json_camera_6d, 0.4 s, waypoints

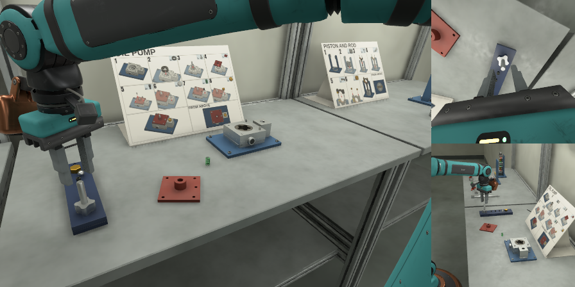R -248 51 471, -3 89 45, -45 39 -80, 34. Camera 375, 3 -89 -45
{"arm": {"position": [-0.248, 0.051, 0.471], "rotation": [0.892, 0.231, -0.389, -0.451, 0.387, -0.804], "gripper": 0.034}}

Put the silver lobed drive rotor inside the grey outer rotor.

{"arm": {"position": [-0.249, 0.084, 0.489], "rotation": [0.892, 0.232, -0.389, -0.451, 0.387, -0.804], "gripper": 0.034}}
